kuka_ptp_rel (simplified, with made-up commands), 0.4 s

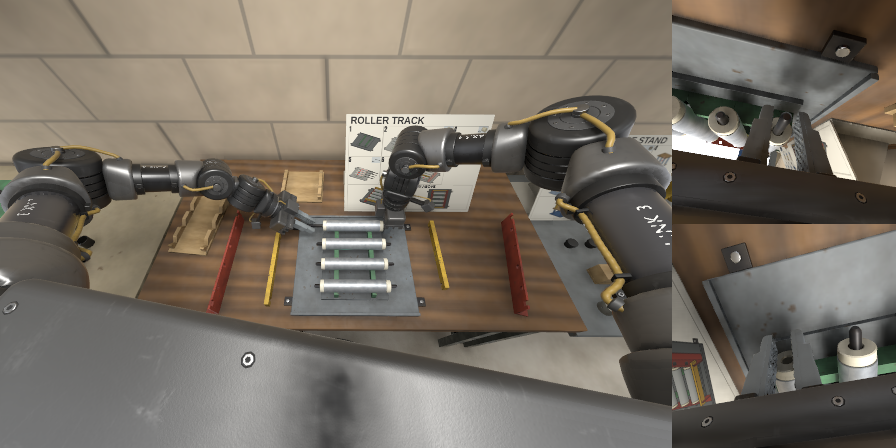R joints 88 5 -117 83 -63 2 69, 525 -69 49, 0 0 -100, -99 -17 0, 16. L joints 67 49 -100 104 -28 4 55, 485 159 53, 12 -70 -71, 99 17 0, 22. Torso joints 820. Base. Head 10 57. Camera 119 13 663, 53 10 -84, 18 -98 0

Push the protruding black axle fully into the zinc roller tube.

R: PTP_REL {A1 0.03, A2 -0.07, A3 0.03, A4 0.08, A5 -0.07, A6 -0.05, A7 0.14}
L: PTP_REL {A1 -0.14, A2 2.48, A3 0.03, A4 0.17, A5 -0.13, A6 1.77, A7 -1.52}
